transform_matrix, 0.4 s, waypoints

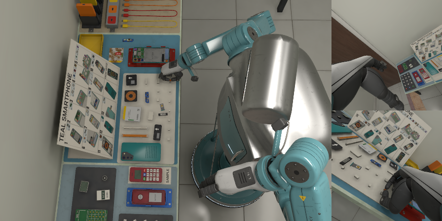R 270 -344 848, 4 11 -99, 94 -33 0, 0, tips 17 35 106, 19 56 108, 7 43 67. L 256 198 1483, 0 0 -100, -100 0 0, 96, tips 15 12 123, 21 -106 124, 4 -106 125. Base. Camera 387 268 2296, -4 -32 -95, -97 24 -4
right matrix: 0.326 0.945 0.041 0.270 0.938 -0.328 0.115 -0.344 0.122 0.001 -0.993 0.848; gripper: 0.000; thumb: 0.017 0.035 0.106; index: 0.019 0.056 0.108; middle: 0.007 0.043 0.067
left matrix: 0.000 -1.000 -0.001 0.256 -1.000 0.000 -0.002 0.198 0.002 0.001 -1.000 1.483; gripper: 0.096; thumb: 0.015 0.012 0.123; index: 0.021 -0.106 0.124; middle: 0.004 -0.106 0.125
base: 0.000 0.000 0.000

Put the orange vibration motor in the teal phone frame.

right matrix: 0.335 0.941 0.044 0.270 0.934 -0.338 0.117 -0.345 0.125 0.002 -0.992 0.851; thumb: 0.018 0.039 0.104; index: 0.019 0.053 0.107; middle: 0.007 0.043 0.065
left matrix: 0.000 -1.000 -0.001 0.257 -1.000 0.000 0.000 0.197 0.000 0.001 -1.000 1.484
